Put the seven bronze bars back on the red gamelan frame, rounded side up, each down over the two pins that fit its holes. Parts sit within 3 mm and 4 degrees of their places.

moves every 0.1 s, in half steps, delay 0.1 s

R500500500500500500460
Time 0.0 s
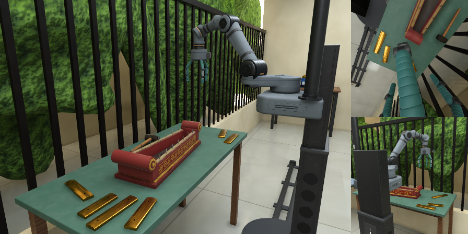C514 R536534638500600502426501432128e571455589

R503500500504492502460
R507500505512478505460
R512498505518470506460
R518496506518466506460
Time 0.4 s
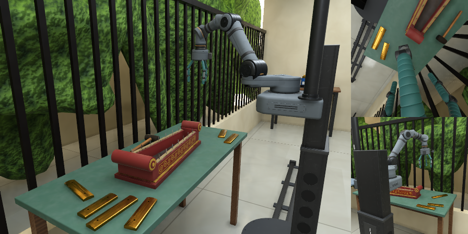C514 R537534639496599510436505423109e574452584

R520496509517466504467
R522498513516466500500
R523498512514464498500
R526498512513464497500
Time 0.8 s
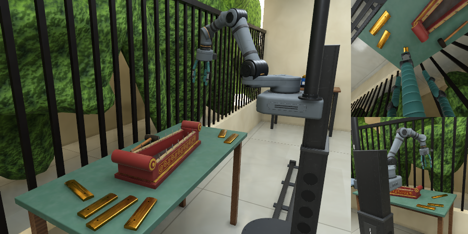C514 R541534641491598518455513412078e578449579

R526498512513466494500
R527500514512466493500
R526502512511464491500
R527502514511466491500
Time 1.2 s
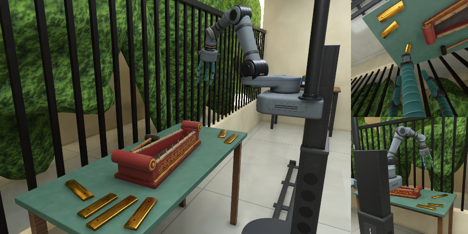C514 R547534644489596526484524404076e582447575

R528502515509466489500
R528502515508466488500
R527506514508466485500
R527506511508466485500
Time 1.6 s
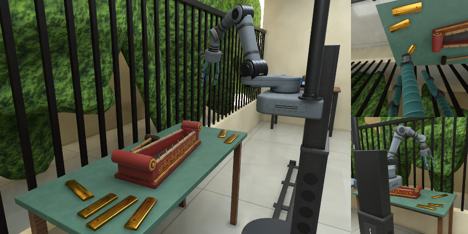C514 R553535648490595530511531406076e585446575

R527508511506466485500
R529510513506466485500
R529514513504466483500
R529514513506466482500
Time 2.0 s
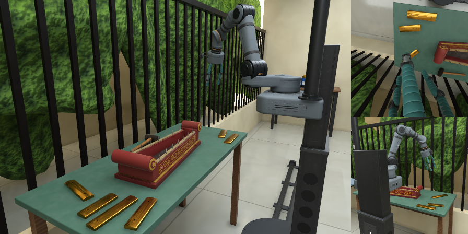C514 R559537650493595532539532414076e586445576

R525516511505468481500
R526520509503468482500
R526522509503468482500
R527524511503466482500
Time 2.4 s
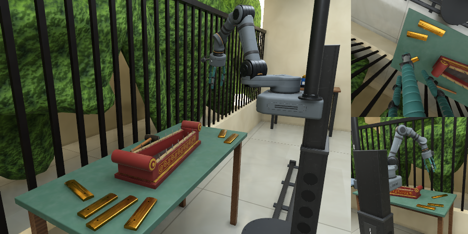C514 R565541653498594534562528427076e586446578

R526526509500466482500
R523528509500468482500
R523530509500468482500
R523532509500466482500
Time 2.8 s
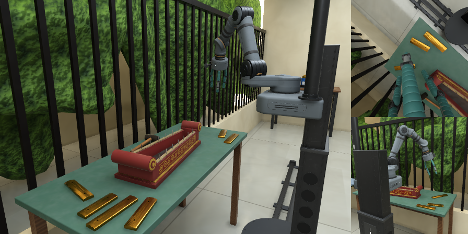C514 R570547655502594534582518445076e586447582

R522532508500466482500
R522534508499466483500
R521534506499468483500
R519534507499468483500
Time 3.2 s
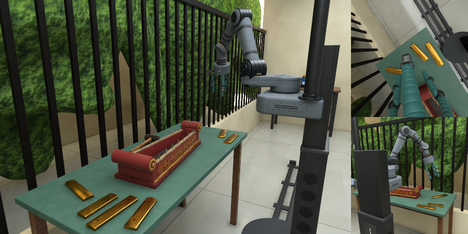C514 R575554657506593535595506468076e586449587

R518532506499466483500
R518532506499466483500
R516530507499466483500
R512526505499466483500
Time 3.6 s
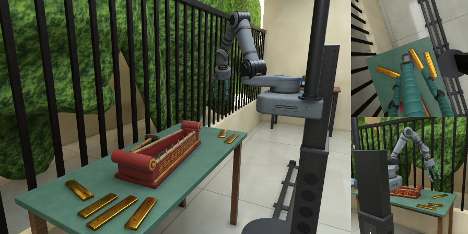C514 R579561658509593536600493493076e585451592

R511520504497468481500
R510518502497468481500
R505510503498476486500
R503504500
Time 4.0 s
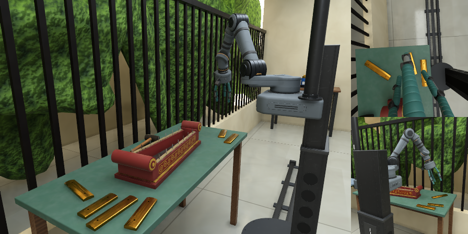C514 R581565659512592537597481515076e584453594

R500500500
R500500500500500500500
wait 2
R500502500
R500510500e500512497
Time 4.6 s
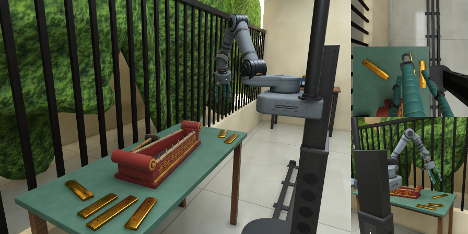C514 R581565659513592537597480516076e584453594

R500522500e500524497
R499534498e500536497
R500542500e500542500
R500552500e498548504
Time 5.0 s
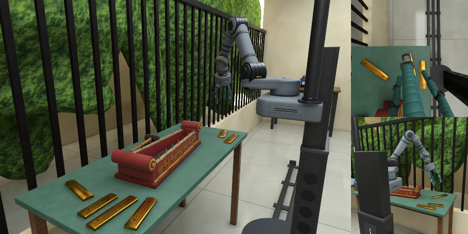C514 R581571659513592537597480516076e584461594

R500552500e498548504
R500552500e498548501
R500546500e500544500
R500542500e502542499
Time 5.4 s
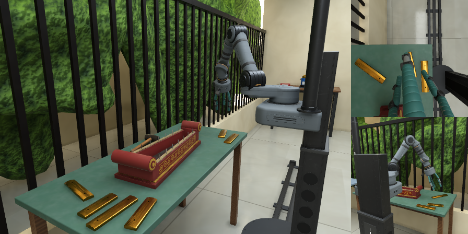C514 R581582659513592537597480516076e583471595

R500546500e500546497
R500546500e500546500
R500544500e500544500
R500542500e500542497
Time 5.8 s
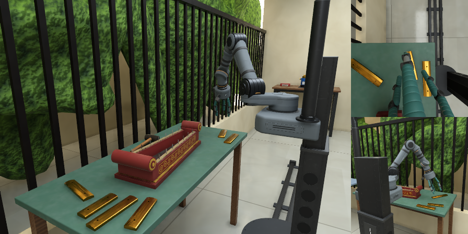C514 R581592659513592537597480516076e583481595

R502542499e502542499
R500544500e500544500
R500542500e500542500
R500540500e500540500
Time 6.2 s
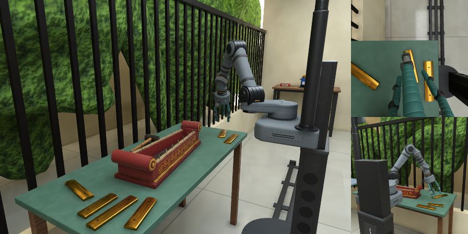C514 R581601659513592537597480516076e584490595

R500540500e502540499
R500542500e500544500
R500542500e500542497
R500534500e502538496
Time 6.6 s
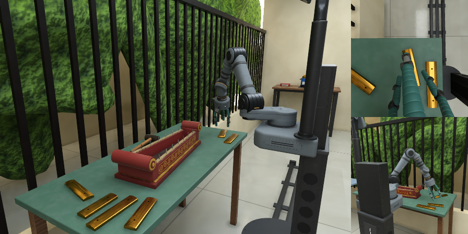C514 R581609659513592537597480516076e584497595

R500522500e503526495
R500512500
hold
hold
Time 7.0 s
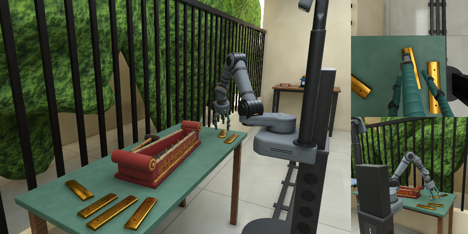C514 R581614659513592537597480516076e584502594

hold
R504516505500500500489
R509532508500502500500
R508538506
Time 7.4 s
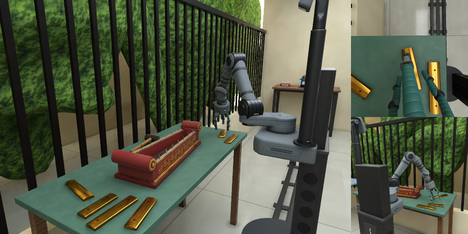C514 R581616660513592537597480516073e584505596

R503536500500500500469
R500526500
R500514500
R498504501
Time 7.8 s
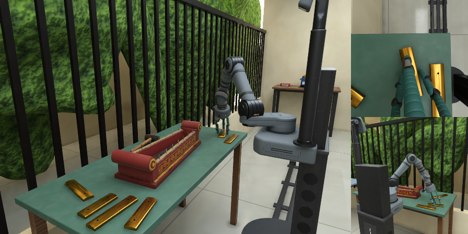C514 R582623660513592537597480516053e583508598

hold
hold
R498494501
R498482501
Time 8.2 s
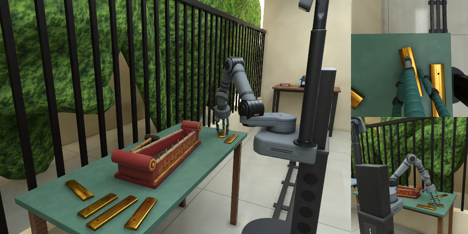C514 R582623660513592537597480516052e583508598

R498462501
R499446498
R487438490501494502500
R472428482501488502500
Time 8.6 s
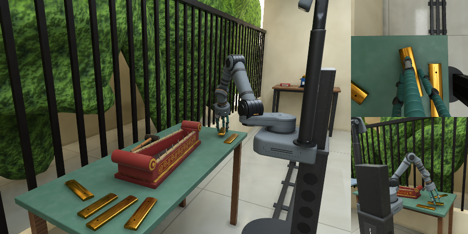C514 R582617660513592537597480516052e584504596

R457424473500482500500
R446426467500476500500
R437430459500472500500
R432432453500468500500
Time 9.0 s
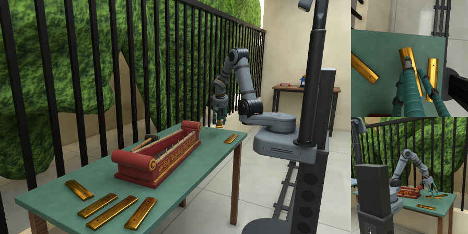C514 R574602655508592538594481528052e586496585

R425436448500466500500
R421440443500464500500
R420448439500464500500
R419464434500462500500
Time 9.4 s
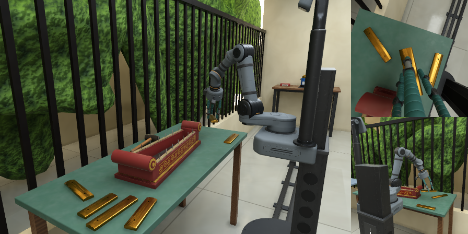C514 R558589644498592539584480550038e588492572

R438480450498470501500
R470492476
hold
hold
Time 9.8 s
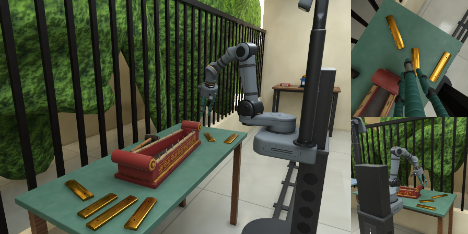C514 R546583633490592538573480566039e589491565

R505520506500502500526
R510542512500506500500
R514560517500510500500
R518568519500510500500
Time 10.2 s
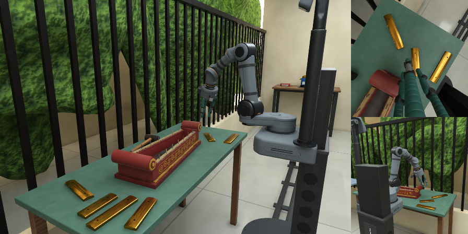C514 R547588635491592538574481564039e587491567

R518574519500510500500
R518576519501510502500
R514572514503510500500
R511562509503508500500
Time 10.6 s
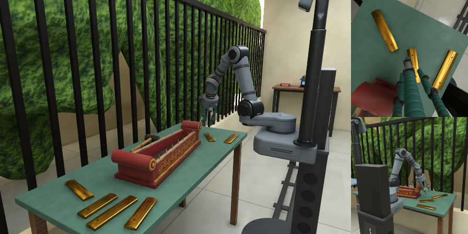C514 R551605640494592538579481558057e579497578

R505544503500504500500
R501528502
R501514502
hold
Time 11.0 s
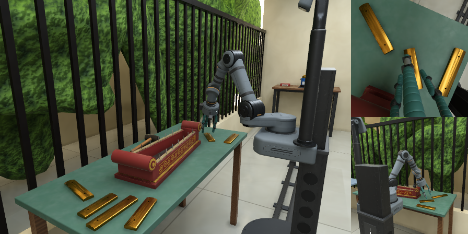C514 R552613641495592539581481556065e576500581

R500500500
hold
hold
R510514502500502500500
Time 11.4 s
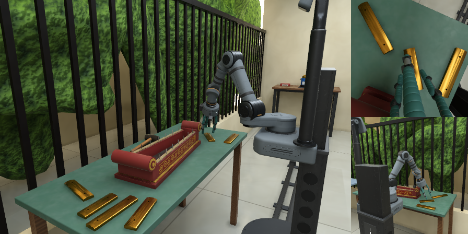C514 R552614641496592539581480556065e576500581

R517528504500504500500
R512536505
R504534502500502500474
R500524500
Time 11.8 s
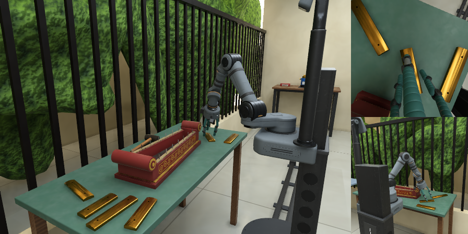C514 R555621642496592539582481554065e575505583

R500514500
R500506500
hold
hold
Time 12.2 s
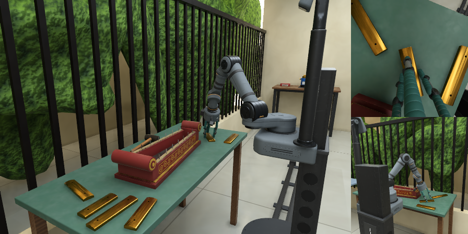C514 R555623642497592539582480554053e574507583

hold
hold
R497490500
R497480500
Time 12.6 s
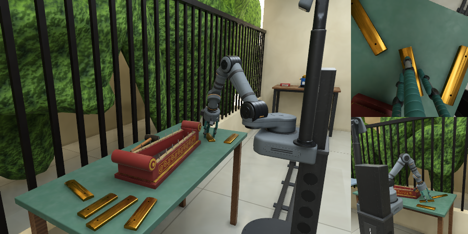C514 R555623641497592539582480554052e574507583

R500462503
R503446500
R500430500501494502500
R499422498500490500500
